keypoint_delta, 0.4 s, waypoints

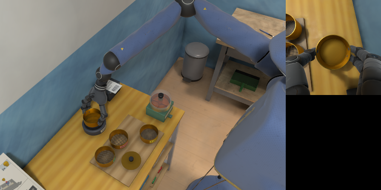R -263 1087 778, -29 91 -30, -72 0 69, 92, tips 0 -59 176, 15 55 178, -15 55 178. Camera 1999, 0 76 65, 100 0 0

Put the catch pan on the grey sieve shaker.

R500512500489500511511499490t500532495i500473497m500473497
